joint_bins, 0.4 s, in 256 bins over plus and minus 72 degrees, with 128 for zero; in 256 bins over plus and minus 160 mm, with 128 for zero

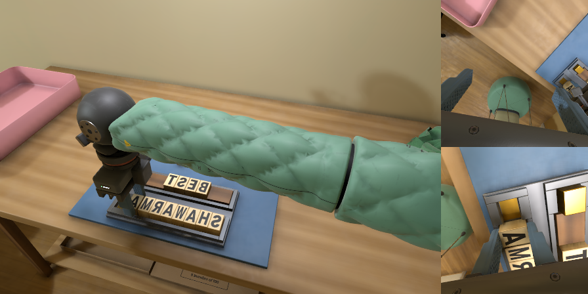R joints 37 38 -66 105 -131 88 -8, 648 -140 847, 0 0 -100, 91 -41 0, 35. L joints 72 38 -78 105 -104 94 -115, 754 115 1126, 0 0 -100, 0 -100 0, 110. Torso joints 897. Camera 271 -253 1305, 74 -12 -66, -15 -99 1

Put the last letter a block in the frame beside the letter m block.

128 128 128 128 128 128 128 108 128 128 128 128 128 128 128 255 128
